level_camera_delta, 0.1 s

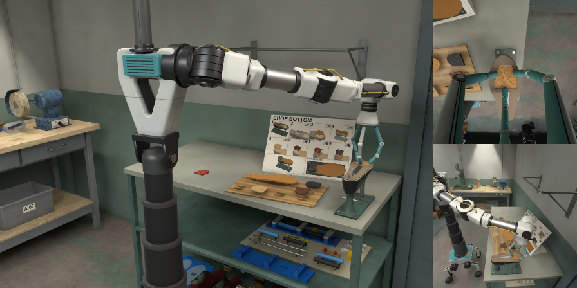R 579 529 1548, -7 99 -8, 41 -5 -91, 42, tips 0 -25 199, 25 14 199, -24 14 199. Base. Camera 1501, -1 27 96, 100 3 0

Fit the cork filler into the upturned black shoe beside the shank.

R500501500500500500485t500498499i497498499m502498498
